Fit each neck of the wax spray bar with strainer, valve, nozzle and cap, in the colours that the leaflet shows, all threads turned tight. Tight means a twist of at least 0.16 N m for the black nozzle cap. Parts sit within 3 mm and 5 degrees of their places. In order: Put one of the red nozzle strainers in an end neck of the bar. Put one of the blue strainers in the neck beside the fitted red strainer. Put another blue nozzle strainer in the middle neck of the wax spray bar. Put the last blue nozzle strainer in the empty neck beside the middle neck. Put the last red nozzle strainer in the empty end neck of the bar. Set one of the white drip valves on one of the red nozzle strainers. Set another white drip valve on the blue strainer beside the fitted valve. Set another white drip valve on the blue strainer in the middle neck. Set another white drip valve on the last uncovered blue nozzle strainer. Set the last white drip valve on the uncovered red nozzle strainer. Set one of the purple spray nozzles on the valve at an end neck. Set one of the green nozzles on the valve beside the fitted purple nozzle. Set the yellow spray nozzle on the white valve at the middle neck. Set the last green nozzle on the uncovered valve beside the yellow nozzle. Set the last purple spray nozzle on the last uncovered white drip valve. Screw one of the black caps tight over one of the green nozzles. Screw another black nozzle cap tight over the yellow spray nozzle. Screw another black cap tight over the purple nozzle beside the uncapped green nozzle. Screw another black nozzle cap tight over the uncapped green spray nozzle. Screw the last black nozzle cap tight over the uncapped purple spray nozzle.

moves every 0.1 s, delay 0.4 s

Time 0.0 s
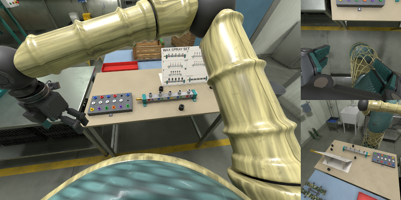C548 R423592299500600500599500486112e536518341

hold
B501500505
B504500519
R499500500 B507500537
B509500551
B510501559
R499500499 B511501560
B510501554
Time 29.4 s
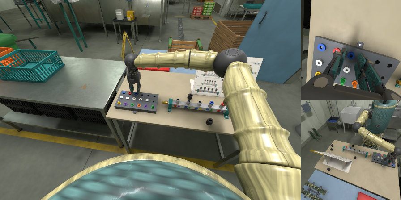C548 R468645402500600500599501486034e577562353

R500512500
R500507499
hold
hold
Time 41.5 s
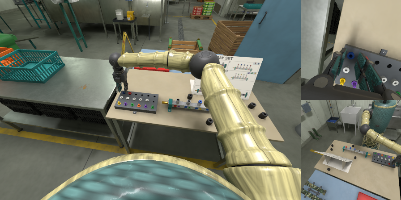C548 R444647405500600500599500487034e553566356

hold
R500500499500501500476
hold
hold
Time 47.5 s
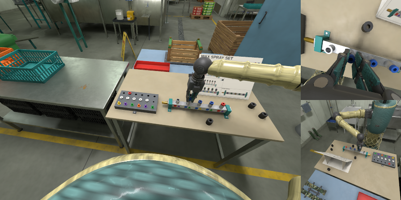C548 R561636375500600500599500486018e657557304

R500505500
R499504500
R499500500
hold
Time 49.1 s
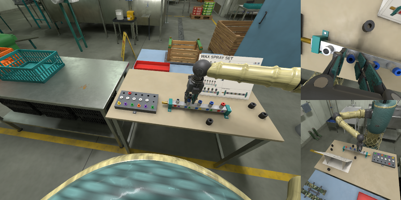C548 R561639375500600500599500486035e657558304

R480489505
R462492510
R451496514
R448499515e465498537
R448501514e462501537
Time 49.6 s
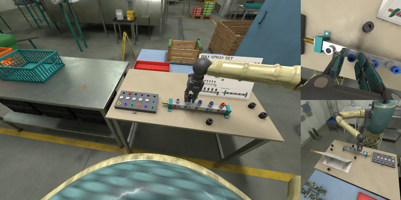C548 R557636376500600500599500486035e654556307

R449502514e462501534
R448503515e459502533
R448503515
R449503514
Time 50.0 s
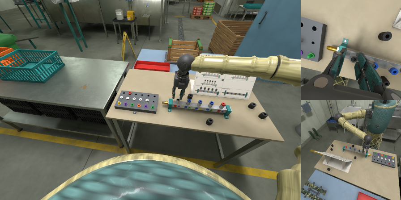C548 R535635382500600500599500486035e638554323

R449504514
R449505514
R449505515
R449505515e454508521
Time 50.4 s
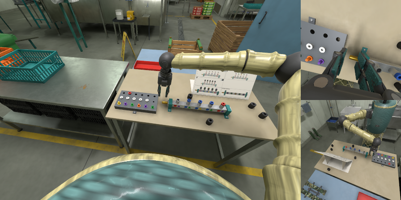C548 R512636388500600499599500486035e619555337

R449505514e453509519
R449506514e451508517
R449507515e452508514
R451508514e452509512
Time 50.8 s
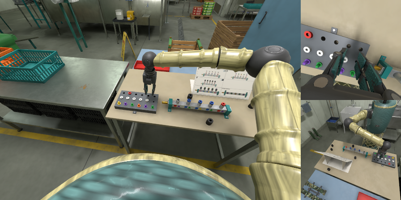C548 R489639395500600499599500486035e598557347

R456508513e457511509
R467508510e466508506
R479508507e479506503
R491505503
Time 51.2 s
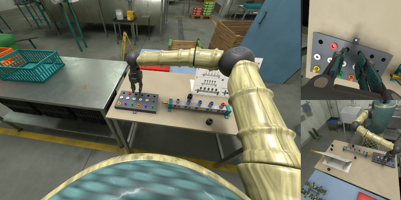C548 R467642400500600499599500486035e576561353

hold
hold
hold
hold
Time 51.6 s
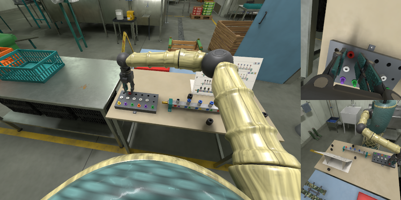C548 R456645403500600500599500486035e565564355

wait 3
R501499500
hold
R500500500
hold
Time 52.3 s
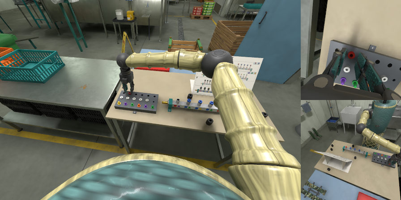C548 R456645403500600500599500486035e566564355

hold
R500507500
R500513500
R500515500
R500513500
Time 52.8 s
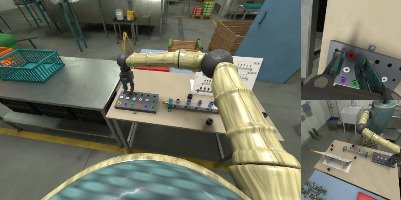C548 R456645403500600500599500486035e566563355

R500508500
R500502500
hold
R500499500500500500475
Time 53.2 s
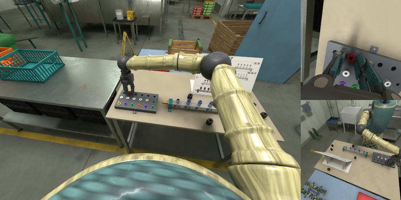C548 R456651403500600500599500486035e565567355

hold
hold
hold
hold
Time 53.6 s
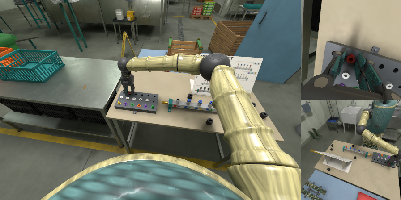C548 R456651404500600500599500486030e565567355

hold
R500495499
R500488499
R500481500
R503478499
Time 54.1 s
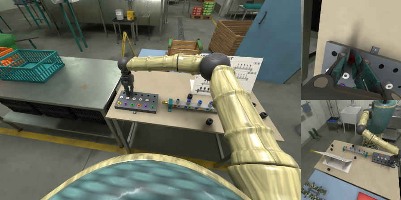C548 R456651404500600500599500486018e565567355

R519479494
R536481488
R546485485
R548488485
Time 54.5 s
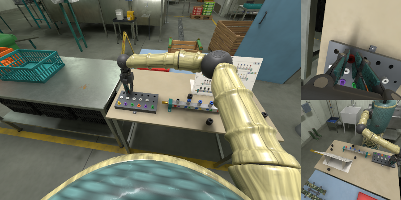C548 R457644403500600500599500486018e566563355

R547491485
R547492485
R548492485e545495483
R548492484e545497481
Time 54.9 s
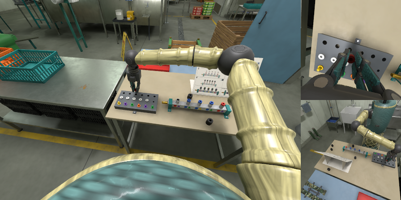C548 R475637398499600501599501486018e585557351

R548494484
R548494485
R548494485
R548494484
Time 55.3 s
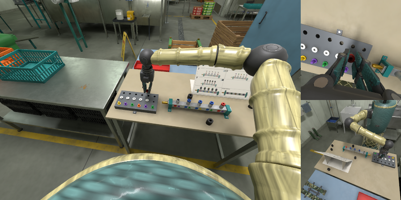C548 R496633392499600501599501486018e606554343

R548495484
R548496485e539502471
R545498486
R541500487
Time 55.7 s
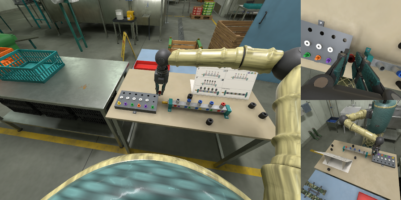C548 R518631385499600501599501486018e625552332

R531502490
R520503494
R509502497
R502501499
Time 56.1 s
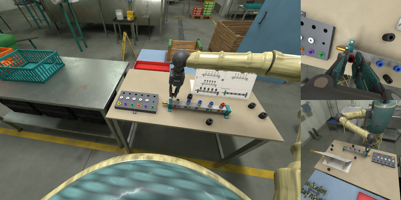C548 R538630379499600500599501486018e642552319

hold
hold
hold
hold
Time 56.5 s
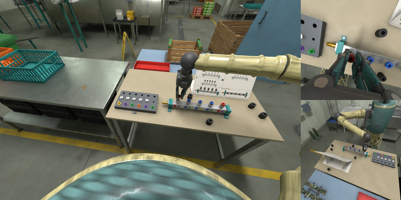C548 R544631378500600500599500486018e646553315

hold
R499499500
hold
R499500500
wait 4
R500501500
R500503500
R500504500
R499504499
R499504499
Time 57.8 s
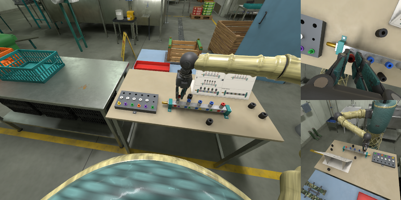C548 R543631378500600500599500486018e646553315

R499505500
R499505500
R500505500
R500505500
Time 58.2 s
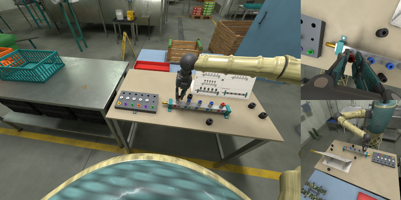C548 R543633378500600500599500486018e646554316

R500505500
R499505500
R499505500
R500504500
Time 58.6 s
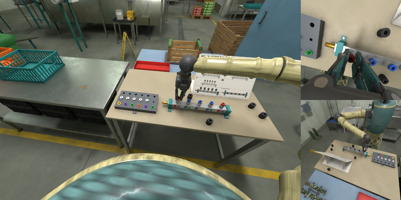C548 R543635378500600500599500486018e645555316

R500504500
R500505499e501506500
hold
R500500500
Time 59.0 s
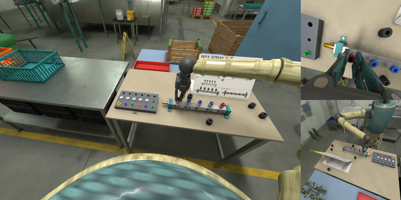C548 R543637378500600500599500486018e645556316

hold
R499500500
hold
hold
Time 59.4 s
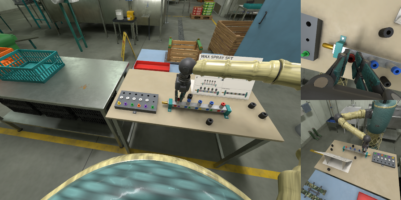C548 R543638378500600500599500486018e646557317

hold
R500500500500500500517
hold
hold
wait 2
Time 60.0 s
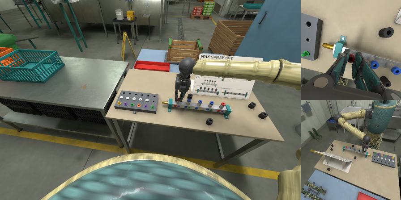C548 R543638378500600500599500486020e645557317

hold
R499496499
R496492500
R483491502
R467494505
R455499507
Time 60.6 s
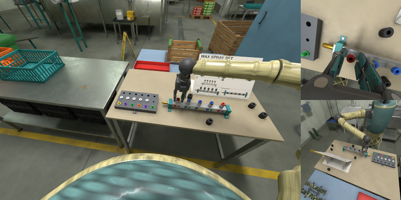C548 R543637378500600500599500486035e645556316

R451503508
R451505507
R452507507
R452508507e462506526
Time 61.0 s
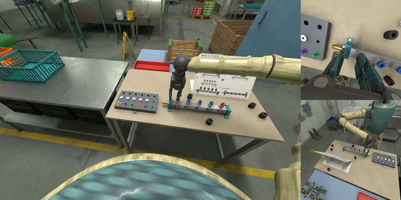C548 R531635379500600500599500486035e636554324

R453509507e462508524
R456511506e464508521
R461513505
R471512504
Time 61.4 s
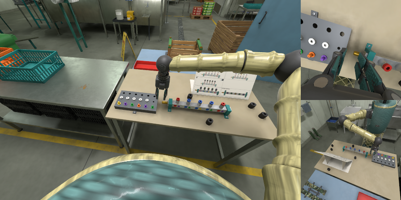C548 R509638382500600500599500486035e619555337

R482510503
R492506501
hold
hold
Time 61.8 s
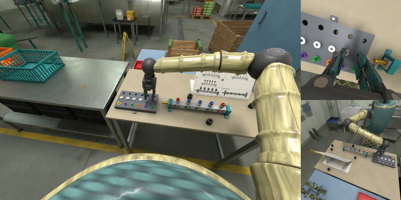C548 R492644385500600500599500486035e604558345

hold
R501506501
R501513501
R500515500
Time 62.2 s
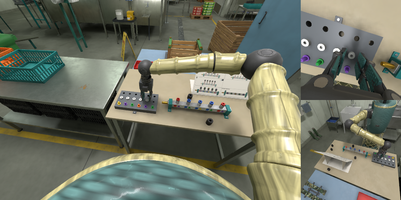C548 R490645385500600500599500486035e601559346

R500512500
R500506500
hold
R500500500500499500474
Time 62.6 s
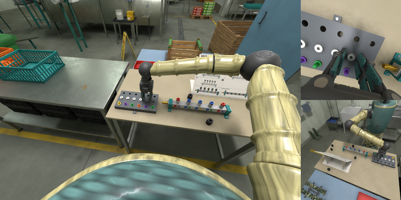C548 R490650385500600500599500486035e601561346

hold
hold
hold
hold
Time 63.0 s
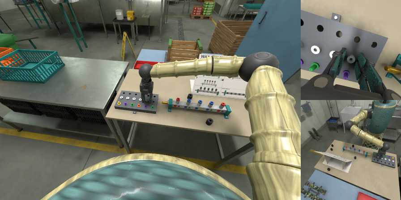C548 R490651385500600500599500486035e601562347

hold
R499493500
R502484499
R514474497
R527469495
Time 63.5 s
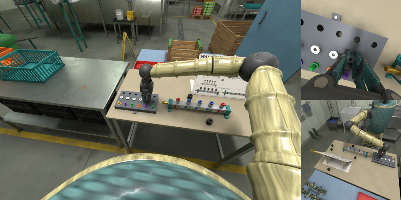C548 R490651385500600500599500487017e601562347

R539472493e535488481
R546480493e541493477
R550486493e543495474
R550489492
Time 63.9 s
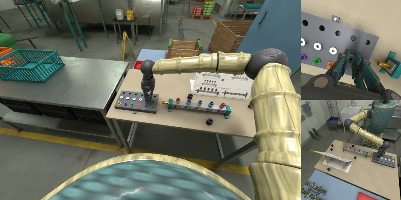C548 R496641384500600500599500487017e608556343

R550490492
R551492492
R551494492
R551494492
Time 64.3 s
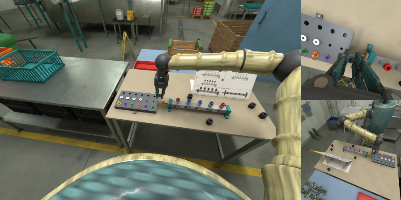C548 R518634381499600500599501486017e627553332

R551494492e534503466
R551496492e534505464
R551497492e532505463
R551497493e529504463
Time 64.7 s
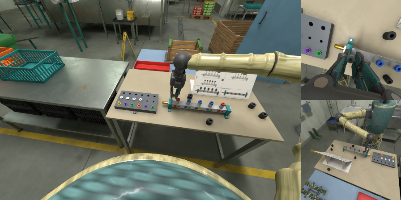C548 R541631378499600500599501486017e644552317

R551498492e527506463
R550498492
R550499492
R551500492
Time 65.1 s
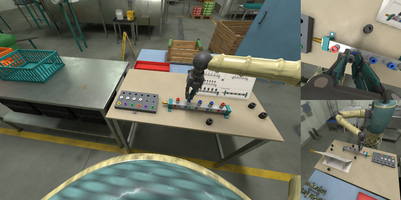C548 R564629375499600500599501486017e658554300

R551501492
R550502492
R549504493e515512467
R544505494
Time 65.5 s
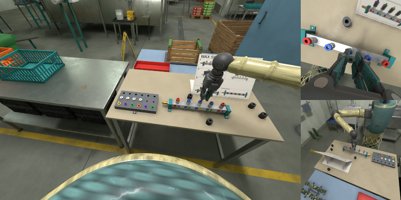C548 R587629372500600500599500486017e669557283

R533507495
R520507497
R508505499
R502501500
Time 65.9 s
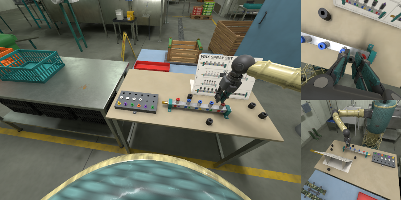C548 R609631369499600500599500486017e676561268

R500499500501500500500
R499499500
hold
hold
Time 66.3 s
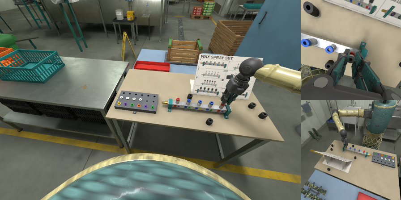C548 R615633368500600499599500486017e677562265

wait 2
R500502500
R500504500
R499505500
R499505499
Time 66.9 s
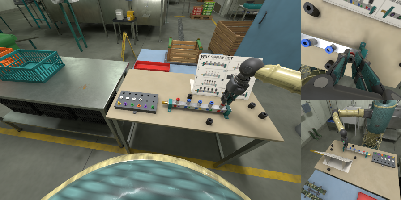C548 R615633368500600500599500486017e677562265

R499504499
R500504500
R500504500
R499504500
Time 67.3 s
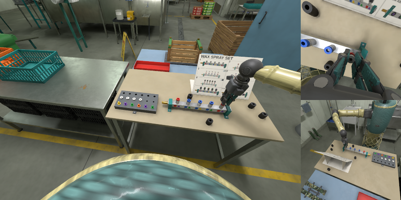C548 R615635368500600500599500486017e677563265

R499499500
hold
hold
hold
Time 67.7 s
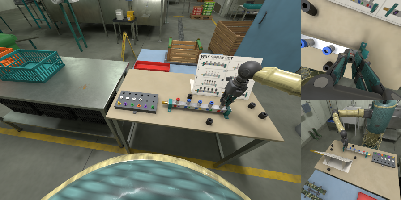C548 R615636368500600500599500486017e677563265

hold
hold
R499500500500500500517
hold
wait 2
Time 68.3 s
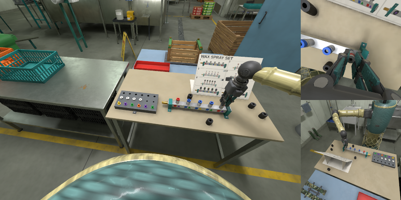C548 R615636368500600500599500486017e677563265

hold
hold
R500494500
R496489500
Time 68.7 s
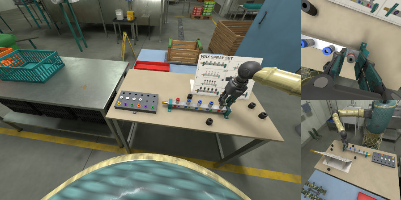C548 R615636368500600500599500486034e677563265

R480487502
R463489505
R453493508
R449496508
R448498507e483494537
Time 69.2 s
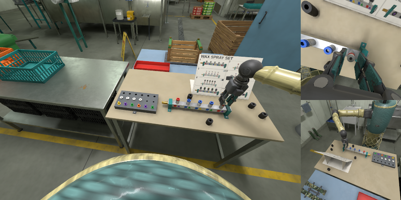C548 R613633368500600500599500486034e676562267

R448500507e481496538
R449501508e479495538
R449501508e477496538
R448501507
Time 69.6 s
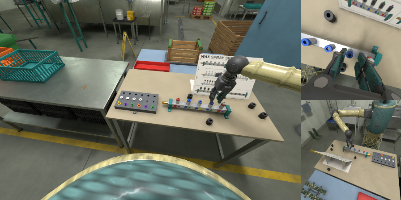C548 R592631371500600500599500486034e670558282

R449502507500500500500
R449503508
R449503508
R449503507e469500535
